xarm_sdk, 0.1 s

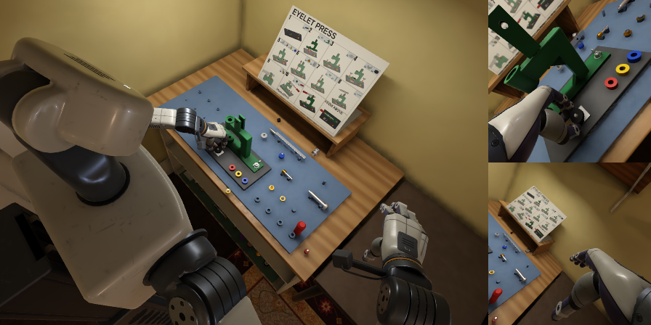R 419 -361 400, 32 12 -94, 88 32 35, 96, tips 15 -12 123, 21 106 124, 4 106 125, -13 107 122, -28 104 102. L 443 233 43, -1 1 -100, -95 31 1, 20, tips 19 -26 124, 24 -62 127, 6 -59 121, -10 -42 59, -22 -40 54. Base. Camera 71 -276 961, 38 35 -86, 74 -67 5
right.set_servo_cartesian([418.9, -360.6, 400.2, 159.8, -0.1, 110.2])
right.set_gripper_position(850)
right.move_thumb(15.0, -12.1, 123.0)
right.move_index(21.1, 105.7, 124.2)
right.move_middle(4.0, 106.4, 125.3)
right.move_ring(-12.5, 106.8, 121.6)
right.move_little(-28.1, 104.4, 102.2)
left.set_servo_cartesian([443.3, 233.0, 42.9, 179.4, 0.3, -107.9])
left.set_gripper_position(175)
left.move_thumb(19.0, -25.6, 124.3)
left.move_index(23.7, -62.2, 126.7)
left.move_middle(6.3, -58.6, 121.4)
left.move_ring(-10.3, -41.8, 59.2)
left.move_little(-21.6, -40.4, 54.0)
base.move(0.0, 0.0, 0.0)

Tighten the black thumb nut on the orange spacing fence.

right.set_servo_cartesian([419.3, -361.1, 399.8, 159.8, -0.2, 110.2])
right.move_thumb(14.9, -12.0, 123.1)
right.move_index(21.1, 105.6, 124.3)
right.move_middle(3.9, 106.3, 125.3)
right.move_ring(-12.6, 106.7, 121.6)
right.move_little(-28.1, 104.3, 102.2)
left.set_servo_cartesian([442.4, 231.3, 40.5, 179.9, -0.1, -120.1])
left.set_gripper_position(48)
left.move_thumb(15.0, -48.7, 116.8)
left.move_index(20.7, -42.8, 119.2)
left.move_middle(6.3, -58.2, 121.2)
left.move_ring(-10.6, -42.1, 58.9)
left.move_little(-21.4, -40.4, 53.5)
base.move(0.0, -0.2, 0.0)
